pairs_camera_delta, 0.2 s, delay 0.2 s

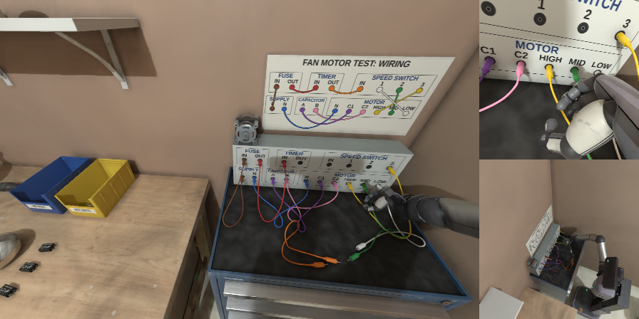R 413 150 605, -47 50 73, 56 -47 68, 8, tips 15 25 91, 15 54 92, 6 36 62, -8 33 56. Base. Head 6 38. Camera 1529, 0 -79 -61

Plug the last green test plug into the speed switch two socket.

position x=-5 y=+29 z=-34 rotation rx=+0.1 ry=-15.1 rz=-13.7 grip=+1 thumb thumb_x=+0 thumb_y=-1 thumb_z=+0 index index_x=+0 index_y=+0 index_z=+0 middle middle_x=+0 middle_y=+0 middle_z=+0 ring ring_x=+0 ring_y=+0 ring_z=+0 | base forward=+0 left=+0 turn_left=+0.0 | head pan=-0.1 tilt=+0.0
